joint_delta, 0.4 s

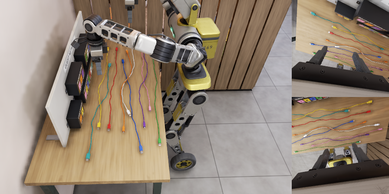R joints 145 31 -105 103 -43 95 -110, 333 -104 394, 3 0 -100, -4 -100 0, 70. L joints 132 36 -118 72 -59 98 -147, 502 252 352, 3 0 -100, 5 -100 0, 77. Torso joints 441. Base. Camera 403 1137 1039, -9 -69 -72, -99 13 0

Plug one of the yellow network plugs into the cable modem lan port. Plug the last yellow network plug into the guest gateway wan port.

R509560429596398423609457 L502542471613433389663450 B500500500
